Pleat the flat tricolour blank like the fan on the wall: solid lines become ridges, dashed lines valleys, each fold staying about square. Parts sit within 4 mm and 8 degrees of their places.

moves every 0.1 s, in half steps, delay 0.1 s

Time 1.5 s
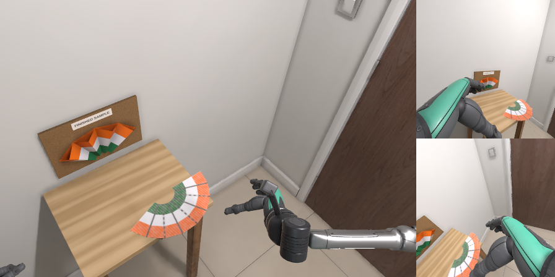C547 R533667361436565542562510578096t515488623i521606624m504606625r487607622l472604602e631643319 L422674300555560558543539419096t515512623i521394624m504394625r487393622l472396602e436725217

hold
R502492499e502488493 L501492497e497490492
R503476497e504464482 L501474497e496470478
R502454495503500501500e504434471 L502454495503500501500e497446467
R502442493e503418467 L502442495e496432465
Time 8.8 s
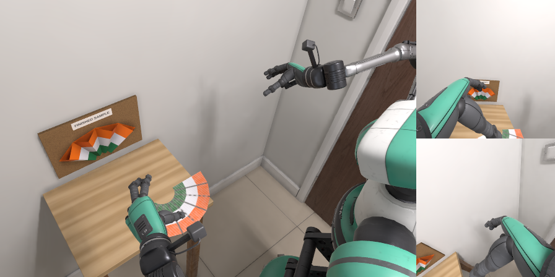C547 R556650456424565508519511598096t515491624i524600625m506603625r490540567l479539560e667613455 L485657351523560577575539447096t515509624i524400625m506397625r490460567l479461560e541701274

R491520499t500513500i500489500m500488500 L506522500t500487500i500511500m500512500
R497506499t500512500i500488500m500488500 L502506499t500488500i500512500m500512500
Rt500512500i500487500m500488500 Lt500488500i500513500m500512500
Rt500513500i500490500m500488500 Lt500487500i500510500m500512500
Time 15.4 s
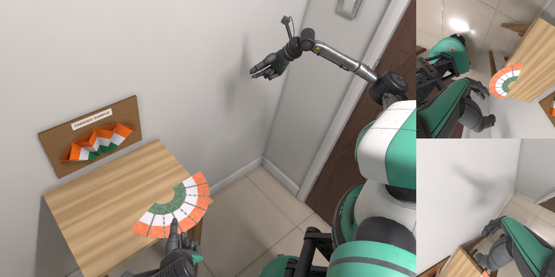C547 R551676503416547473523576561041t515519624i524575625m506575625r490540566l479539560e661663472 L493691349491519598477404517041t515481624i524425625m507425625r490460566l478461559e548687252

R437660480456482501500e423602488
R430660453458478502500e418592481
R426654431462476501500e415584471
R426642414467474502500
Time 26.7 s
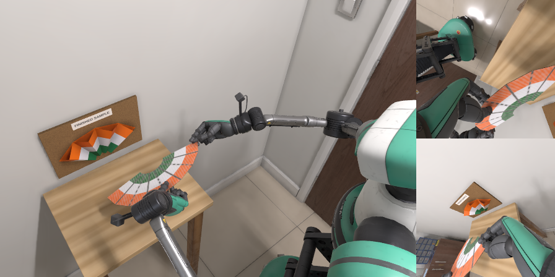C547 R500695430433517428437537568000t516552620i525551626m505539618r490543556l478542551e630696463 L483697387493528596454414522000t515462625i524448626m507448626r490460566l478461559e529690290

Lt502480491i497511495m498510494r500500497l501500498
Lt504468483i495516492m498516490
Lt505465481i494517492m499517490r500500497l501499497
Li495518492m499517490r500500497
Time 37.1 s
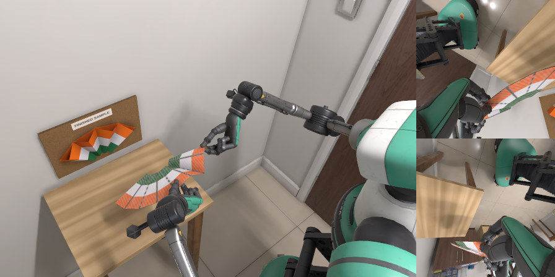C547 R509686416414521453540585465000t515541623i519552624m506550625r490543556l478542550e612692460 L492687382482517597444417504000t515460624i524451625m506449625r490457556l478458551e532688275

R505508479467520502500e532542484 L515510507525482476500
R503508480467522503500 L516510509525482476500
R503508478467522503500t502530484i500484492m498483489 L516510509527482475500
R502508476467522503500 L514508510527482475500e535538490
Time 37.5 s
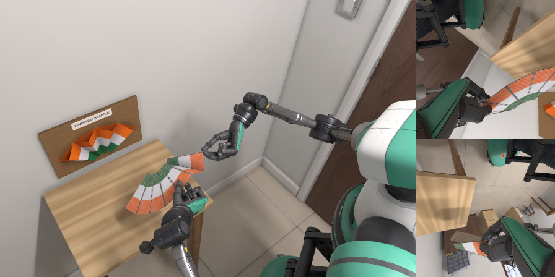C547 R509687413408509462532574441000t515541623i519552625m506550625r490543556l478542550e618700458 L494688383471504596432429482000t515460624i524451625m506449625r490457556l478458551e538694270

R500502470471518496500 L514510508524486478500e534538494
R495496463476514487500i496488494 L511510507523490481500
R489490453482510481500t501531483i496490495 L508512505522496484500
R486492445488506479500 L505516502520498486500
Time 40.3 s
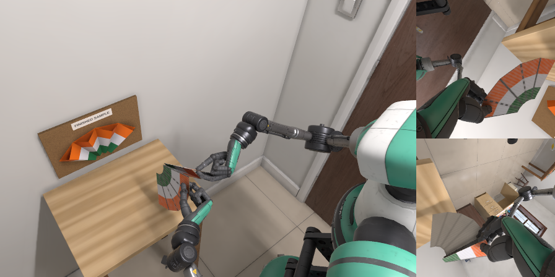C547 R506689396404517477528550418000t515542623i525551624m506552626r490543556l478542550e613705450 L497692385459483590420460456000t516460624i524449626m505451624r490457556l478458551e550708270

hold
hold
hold
hold
hold
hold
Lt501466482
hold
hold
hold
Rt504528486m498476483
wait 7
Lt500466482m500512493
hold
hold
hold
hold
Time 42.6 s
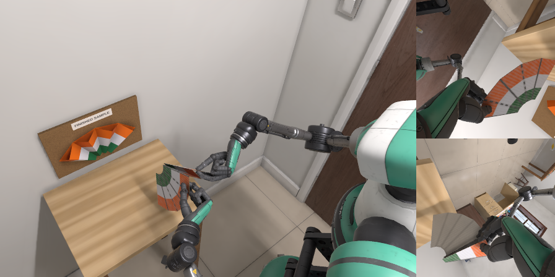C547 R506689396404517477528550418000t515542623i525551624m506552626r490543556l478542550e613705450 L497692385459483590420460456000t515460624i524449626m505451625r490457556l478458551e550708270

hold
Rm497475482
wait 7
R501496502499500503500 L503500501
R506496517495504510500 L503496503500498500500t500466482i494522488m500511493
R512496534492508518500t504527487m497475481 L503492503499494498500
R515498546495506521500 L501490502494496502500m500513492
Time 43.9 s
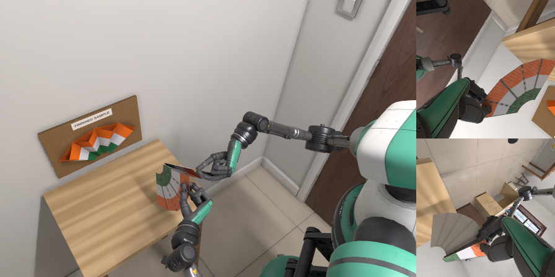C547 R506688396404515478527550417000t515542623i525551624m507552626r490543556l478542550e614705451 L497692385459483590420460456000t514460624i524449626m505451625r490457556l478458551e550708270

R515500546503502520500 L495492498489502510500m501517489
R509502543514496516500 L488496490484508521500
R508504540522492513500t504529486i495487494m498478484 L482500485482514526500i495519490m499514492
R505502537524490513500 L483500487482514526500m498512493
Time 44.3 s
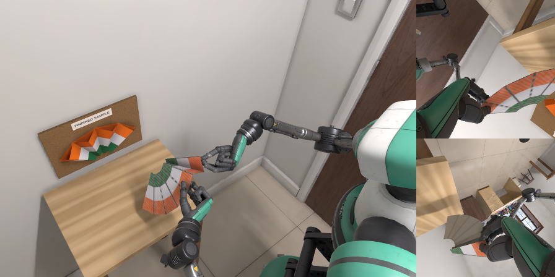C547 R509688405402502479518554418000t516541623i525552625m506550624r490543556l478542550e623707453 L496691384460486591422453459000t513460624i523451625m507450625r490457556l478458551e548705269

R504504528521492511500 L486500490485512523500
R502502516t503529485i498484492m498480485 L494500494490508514500m497512494
R502500506505498502500 Lt504467482m496511494
Li495517491m498515492
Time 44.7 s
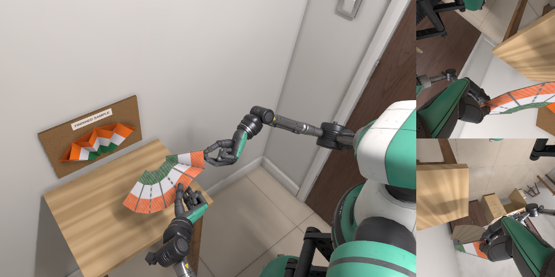C547 R509688411403498474518565427000t517541624i523553625m506548624r490543556l478542550e625705455 L494691383470490595428438470000t511460623i523452624m507448626r490457556l478458551e544701269

R500500500t502530485i495487494m498481486 Lt508467483m501521487
Lm500520488
Lm499518489
Lm498516491
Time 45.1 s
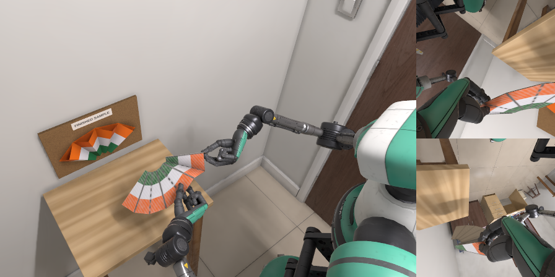C547 R509688411404498474518566427000t517540624i527551624m506549624r490543556l478542550e625705455 L494691383470491595428437471000t510460623i523453624m506448626r490457556l478458551e544701269

Rt501516494i496494498m499490494 L500500500
Rt500501500i500500499m500499500
Rt500499500i501501500m500501500 Lt508467482m497515491
Rt500499500i501501500m500501500
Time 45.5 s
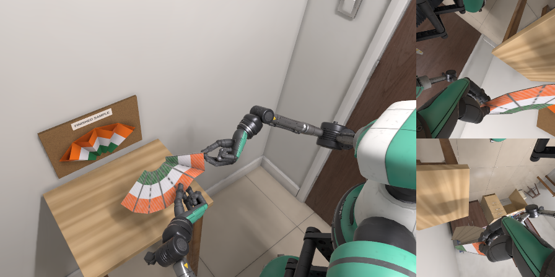C547 R509688411404498474518566427000t517539624i526552625m506549624r490543556l478542550e625705455 L494692383470491595428437471000t510460623i523453624m507448626r490457556l478458551e544701270

Rt500499499i500502500m500502499
Rt500498499i500503499m500502499
Rt500492499i500509500m500512499r500498504l500498503 Lt509467483
Rt499486500i500514501m500517501l500499503
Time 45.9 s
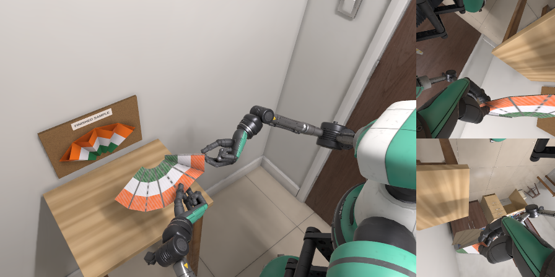C547 R509688411404498474518566427002t517536624i527554624m506552624r490543556l478542550e625705455 L494692383470491595428437471000t510459623i523453624m509447626r490457556l478458551e544701270

Ri500514501m500516501r500498507l501498506 Lt511468483m495518489
Rt499493501i498509501l501499503
Ri497505500
Rr500500502l500500502 Lt512468483i495515492m496520488
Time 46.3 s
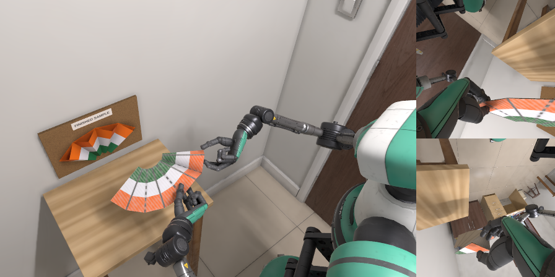C547 R509688411404498474519566427032t515523624i526569625m506570625r490541562l479540556e625705455 L494692383470491595428437471000t510458623i523454624m508446626r490457556l478458551e544701270

R503500501r500500502l500500503
Rr500500502l500500502 Lt513468483m497521487
Rr500500502l500500502
R502498499
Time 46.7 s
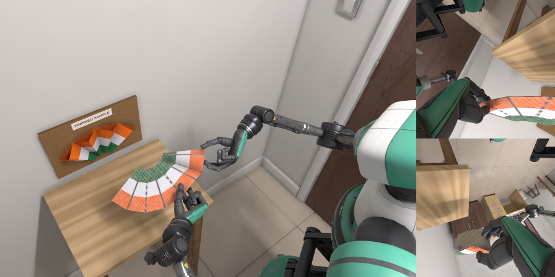C547 R510689411404498474519566427034t515522625i524571625m506571625r490541565l478539558e626705455 L494692383470491595428437471000t510459623i523453624m508447626r490457556l478458551e544701270

R509498501l501500501
R521500505 Lt514467482m498522486
R538500510503500501500 L503498503498496501500
R559502515506498500500 L510496509496492501500
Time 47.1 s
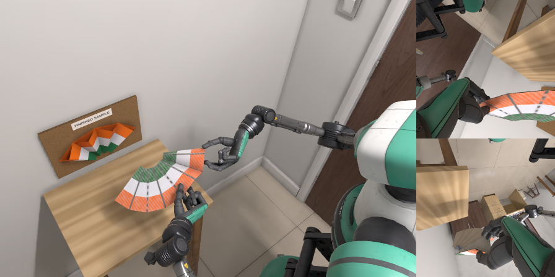C547 R511688411404498474519566427034t515522625i524571625m506571625r490541566l479539560e628705456 L494692383470491595428437471000t510459623i523453624m506447626r490457556l478458551e544701270

R560502508513500500500 L517494517494486500500
R543504491523504500500 L523494522491482499500t515467482
R512506474531508504500 L524494525489480500500
R483508466535510502500 L523494528489478500500
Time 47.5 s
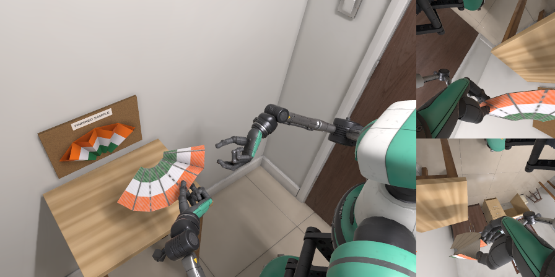C547 R522689413403500474518572433034t515522625i524571625m506571625r490541566l479539560e637702460 L496691386462494592430436468000t511459623i523453624m506447626r490457556l478458551e544699268

R473506472527508503500 L517494524491482499500
L509496512496490499500
R497502497504502501500 L503498503t516467482m497522485
hold
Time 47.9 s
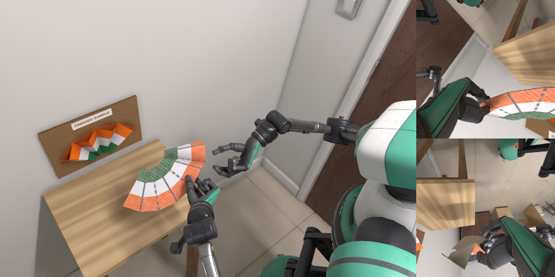C547 R518691408402502480513583446034t515522625i524571625m506571625r490541566l479539560e631702459 L499690390452500588434434463000t511459623i523453625m506447626r490457556l478458551e542697268

hold
R495504498502496510500t500503500i500498501m500498501
R487510494501494521500t500506500i500496501m500496501
R485514493501492527500i500495500m500495500
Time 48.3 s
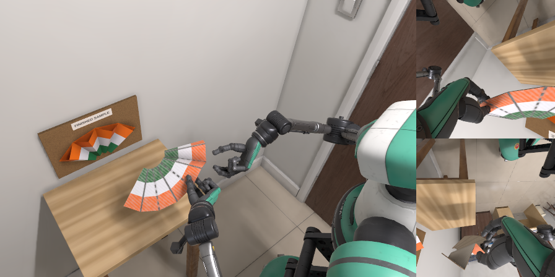C547 R518691408402500480511584447033t515523625i524571625m506571625r490541566l479539560e632702459 L499690390452500587434434463000t512459623i523452625m508447626r490457556l478458551e542697268

R483510494501492527500t500505500i500493500m500494500
R469504490t500505500i500493500m500494500
R455496487501498508500i500494500m500495500 Lt517467482m496523485
R453490487t500504500i500493500m500494500
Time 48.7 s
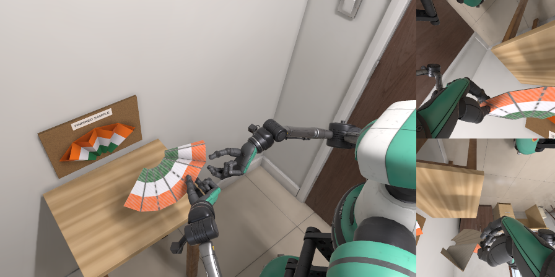C547 R514692406405485475500585448019t515530625i524563626m506564626r490541566l479539560e633705456 L500690390452500588434434463000t512459623i523452625m508447626r490457556l478458551e542697268

R466494489500500500500t500505500i500493500m500494500
R483496495t499505500i500493500m500494500
Rt499505500i500493500m500494500
Rt500505500m500494500
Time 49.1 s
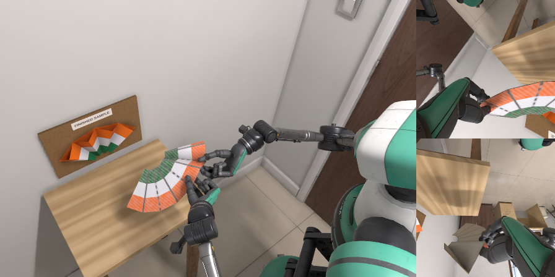C547 R507691404405484474499585448006t515535625i524555626m506556626r490541566l479539560e626707454 L499690390452500587434434463000t513459623i524452625m507448626r490457556l478458551e542697268

Rt500505499
Rt501506498i499495498m500497498
Rt502520492i497488495m499492494r500500498l500500498
Rt504531485i495483492m499486491r500500497 Lt517466481i494518490m497523484
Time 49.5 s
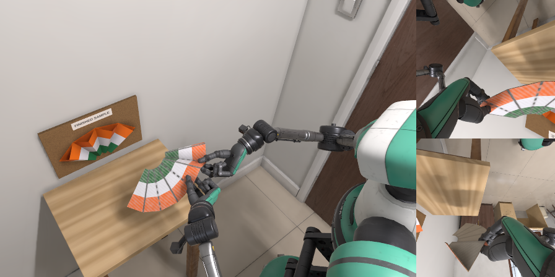C547 R507691404405484474500585448000t515538625i524552626m506552626r490541566l479539560e626707454 L499690390452500588434434463000t513459623i524452625m507448626r490457556l478458551e542697268

Rt505535481i494482491m499485490l500500497
Rr500500497
Rt506533482i495481491m500485491r500500497l501501498
Rr500500497l501501498
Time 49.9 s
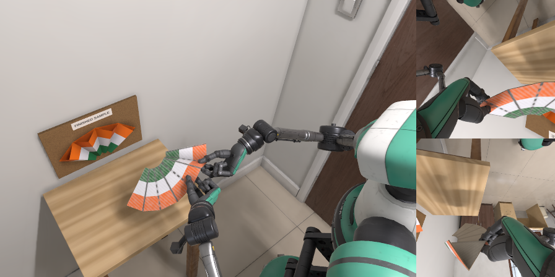C547 R507691404405484474500585448000t514540624i523551626m505551624r490540563l479540557e626707454 L500690390452500588434434463000t513459623i523452625m506448626r490457556l478458551e542697268

Rr500500497l500501498
hold
R501500502t505533482r500501497l500500498
hold
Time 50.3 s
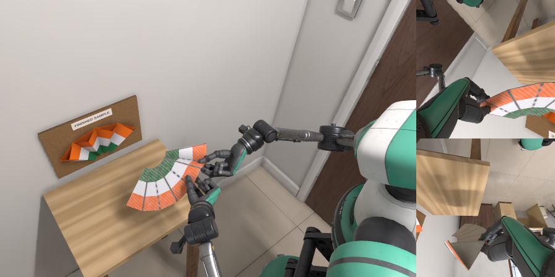C547 R507691404405484474500585448000t515540624i524550626m506551624r490540560l479541554e626707454 L499690390452500588434434463000t513459623i523452625m506448626r490457556l478458551e542697268

Rr500501498l500501498
hold
Rr499501499l500501498 Li495517491m497524483
hold
Lt510482493i497509496m498513492
L501500497t500501500i501500500m499500500
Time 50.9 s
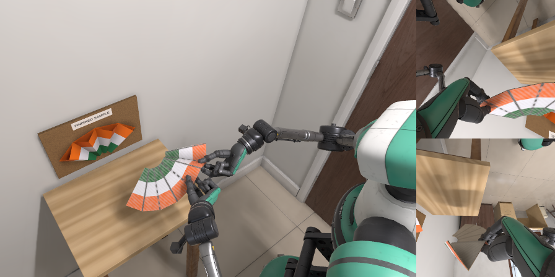C547 R507691404405484474500585448000t515540624i524550626m506551624r490542557l478542551e626707454 L499690390452500588434434463000t513459623i523451625m507448626r490457556l478458551e542697268

Li501499500m499499500
Lt501501500i501499500m499499500
Lt501501500i500498500m500499500
Lt501502500i500497500m500498499
